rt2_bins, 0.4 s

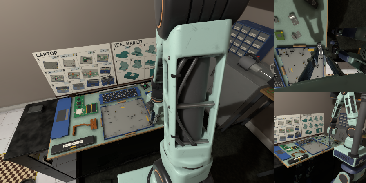R 338 -60 76, 0 -1 -100, -95 -30 0, 17. Base. Camera -2 117 686, 68 -16 -72, -23 -97 0

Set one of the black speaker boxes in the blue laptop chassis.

0 124 153 124 129 129 84 236 128 128 128
